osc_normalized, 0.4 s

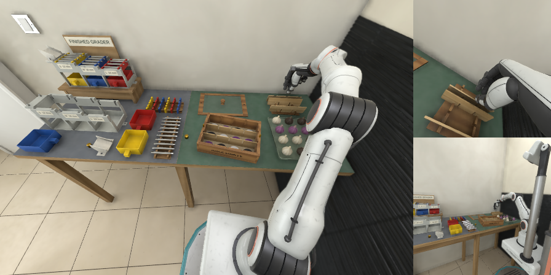R 869 -180 107, 14 1 -99, 99 7 14, 8, tips 21 52 177, 33 81 178, 9 81 178, -14 57 94, -31 56 85. Base. Camera 18 167 614, 63 10 -77, 16 -99 0

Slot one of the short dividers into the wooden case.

[0.009, -0.007, -0.065, -0.001, -0.002, 0.005, 0.88, 0.000, 0.000, 0.000, 0.000, 0.000, 0.000, 0.000, 0.000, 0.000, 0.000, 0.000, 0.000, 0.000, 0.000, 0.000, 0.000, 0.000, 0.000]
